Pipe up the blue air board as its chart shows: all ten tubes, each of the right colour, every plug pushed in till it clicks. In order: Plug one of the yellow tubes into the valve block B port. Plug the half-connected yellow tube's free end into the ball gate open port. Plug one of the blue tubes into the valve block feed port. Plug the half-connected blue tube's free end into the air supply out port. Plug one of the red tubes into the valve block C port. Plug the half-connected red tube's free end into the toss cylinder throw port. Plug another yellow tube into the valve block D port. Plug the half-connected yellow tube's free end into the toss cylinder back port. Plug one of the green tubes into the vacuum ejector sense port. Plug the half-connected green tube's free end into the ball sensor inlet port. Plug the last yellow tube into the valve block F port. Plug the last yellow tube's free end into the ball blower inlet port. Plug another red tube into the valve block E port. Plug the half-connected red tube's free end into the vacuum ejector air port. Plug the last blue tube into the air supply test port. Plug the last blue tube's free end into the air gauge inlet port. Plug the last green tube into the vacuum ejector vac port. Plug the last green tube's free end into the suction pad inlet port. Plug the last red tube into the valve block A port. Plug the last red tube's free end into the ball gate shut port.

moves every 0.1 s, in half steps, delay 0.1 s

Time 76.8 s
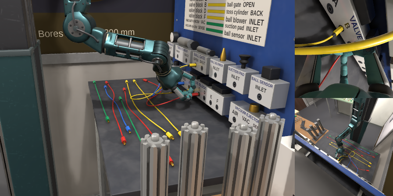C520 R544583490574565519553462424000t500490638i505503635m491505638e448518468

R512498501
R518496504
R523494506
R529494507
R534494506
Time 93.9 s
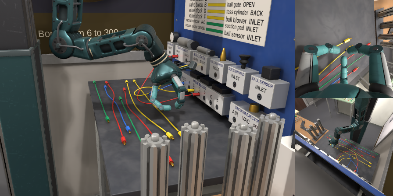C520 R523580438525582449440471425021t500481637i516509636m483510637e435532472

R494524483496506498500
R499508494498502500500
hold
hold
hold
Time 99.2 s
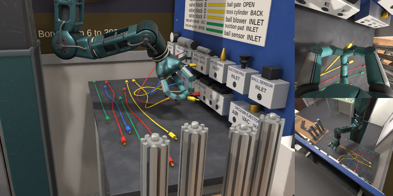C520 R535572456554578469487472405000t500491637i506503634m492505637e438532470

R509496545498464496500t500516487i484491485m521488480
R504506543498464496500i483490484m521488479
R498518542498464496500t500515489i485491487m519489482
R492528539498464496500t500514489i486492488m518489483
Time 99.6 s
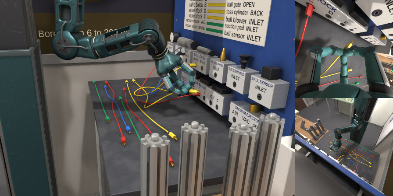C520 R537571466563576484512470405000t500491637i506503634m492505637e438532470

R490536535496464496500
R493538531496464496500
R501536526496464496500
R508530519498464496500t500516487i484491485m521488480
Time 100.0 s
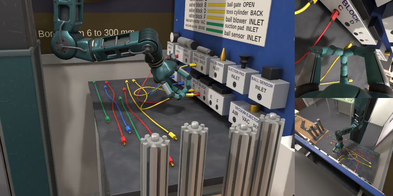C520 R535579474568573499535467412000t500491637i506503635m492505637e438532470

R513522513500468496500t500517485i482490482m523487477
R515514510500472496500t500516487i484491485m521488480
R515508508500476498500t500514489i486492487m519489483
R514502503500482498500
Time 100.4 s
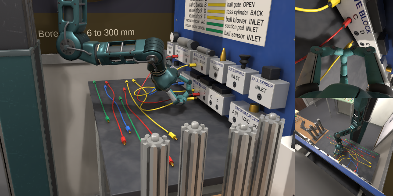C520 R538583477569571514552465422000t500491637i506503635m492505638e444533469

R508500501
hold
R500500502
hold
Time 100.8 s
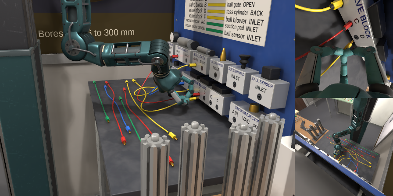C520 R540583478568571518556465425000t500491637i506503635m492505638e446533469

R502498500
R510496503498502502500
R517496508498504504500
R521494510497506506500
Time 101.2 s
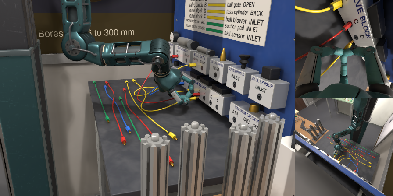C520 R541583478568571517556465425000t500491637i506503635m492505638e447533468

R519496508499506508500
R514502503
R510508497
R511510495
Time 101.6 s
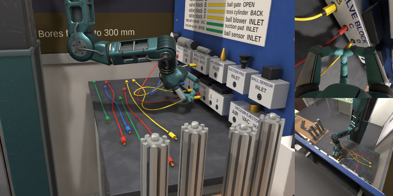C520 R544583479565574515555466424000t500491637i506503635m492505638e451533467

R510508497500500498500
R508500501501500492500
R506494505504500484500
R510492505504500480500t500516487i484491485m521488480
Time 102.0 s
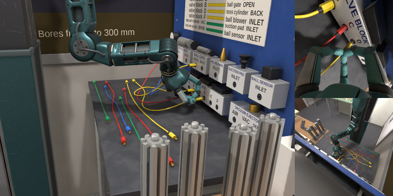C520 R546584479568572515554465423000t500491637i506503635m492505638e450533468

R515494506504500482500t500518485i482490482m523487477
Rt500519483i480489479m524486474
hold
hold
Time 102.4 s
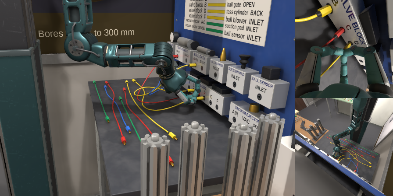C520 R547583480574565517551462423000t500491637i506503635m492505638e448533468

R516496502
R524496504
R529496507500500496500
R534494506
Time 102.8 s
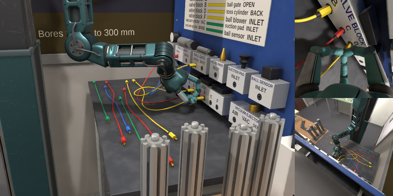C520 R548583480574565517551462422000t500491637i506503635m492505637e450533468

R527496507
hold
hold
R514498503500500498500t500517486i482490483m522487478
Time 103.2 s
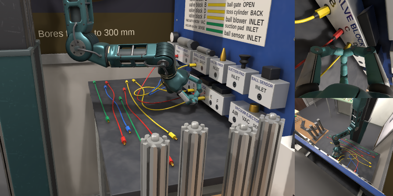C520 R548583480574566517551463422000t500491637i506503634m492505637e450533467

R504498502498500500500t500507492i493496492m511494488
R502498502t500495499i506503500m497502497
R500498502t500490501i511506502m492505499
R494490499t500489501i511507503m491505500
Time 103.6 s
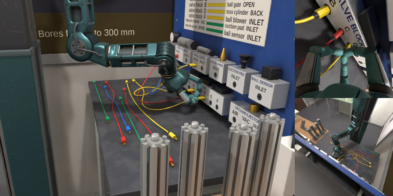C520 R549583480574566516551462423007t500487636i509505634m490506635e450533468

R486484497t500490501
R477478494i503502501m497502501
R467472492
R454460497502494502500t500502500
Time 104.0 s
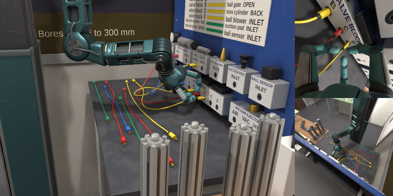C520 R544578479574566516551462423024t500478637i517510636m483510636e445533468

R447446507502490502500t500503500m501500500
R445432524502484500500
R445424543502482500500
R448424555502480500500
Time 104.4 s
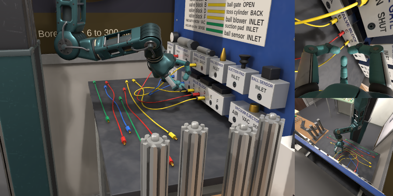C520 R532565484571566524559463428022t500481637i517510636m483510636e438532470

R451430565502478502500
R452438573500474502500
R451446579500474500500
R449458583500472500500
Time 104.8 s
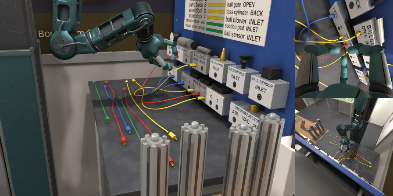C520 R522551499565567536570464439022t500481637i517510636m484509636e435532468

R448468589500470502500
R450478593498470502500
R450488593498470500500
R450498593496468500500
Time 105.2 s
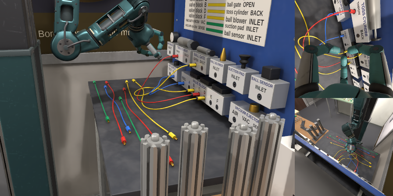C520 R510546518557568547581463455022t500481637i517510636m484509636e438532463

R450504595496466502500
R450512597496466502500
R452522595496466502500
R454530594496464502500
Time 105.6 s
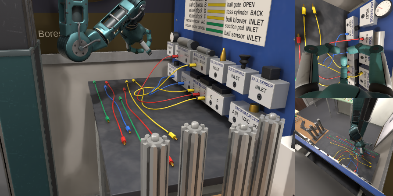C520 R499549538544570556590462477022t500481637i517510636m484509636e446533464

R459536588494462501500
R464542579494460501500
R471550569494460503500
R480556554491462505500
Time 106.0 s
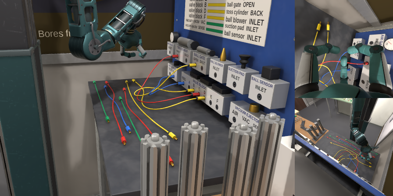C520 R491558555527573562593462504022t500481637i517510636m484509636e453533472

R488560541491464505500
R495566530491464505500
R500570520489464505500
R505566511489468505500
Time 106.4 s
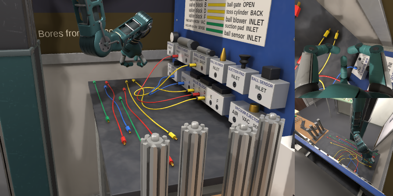C520 R489572562508578562589467531022t500481637i517510636m484509636e460532480

R507560507491472505500
R507550507494478503500
R505538507494482501500
R502522504
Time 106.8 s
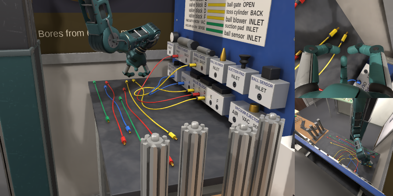C520 R490583563495581558583471547022t500481637i517510636m484509636e465530487

hold
R500500500500500500500
hold
hold
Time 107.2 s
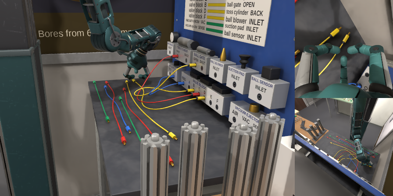C520 R490584564494582557582471549022t500481637i517510636m484509636e466529488

R502496522496494500500
R502496540494488499500
R497510544494484499500
R493532531494484499500
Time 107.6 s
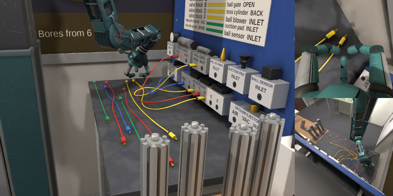C520 R490584570491584554579473555022t500481637i517510636m484509636e470526495

R492540517496488498500
R496538504496492498500
R498532498
R500522500t500503500i498499500m502499500
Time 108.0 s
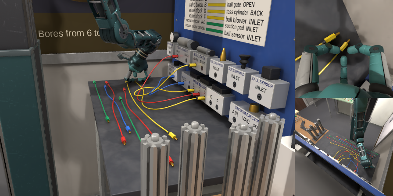C520 R488592572488585551574473561022t500481637i517510636m484509636e472524500

R498514500t500505500i496498500m504498500
Rm504498500
R496512498t500504500i496497500m504498500
Rt500504500i496497500m504498500
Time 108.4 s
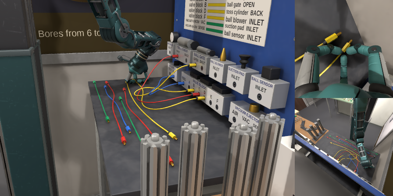C520 R488593572488585551574473561012t500486636i513508637m488507636e472524500

Rt500504500i496497500m504498501
R498512500t500499500i499500500
hold
R500510500t500503498i495497497m504498497
R498504500
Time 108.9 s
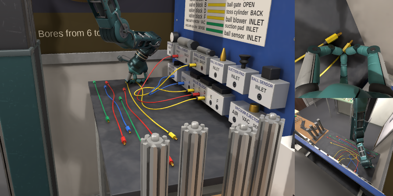C520 R488593572489585552574473561009t500487636i512507636m491505637e472524500

R498496500
R498482500
R500468500t500503499i497498499m504498497
R500454498t500504498i497498499m505497496
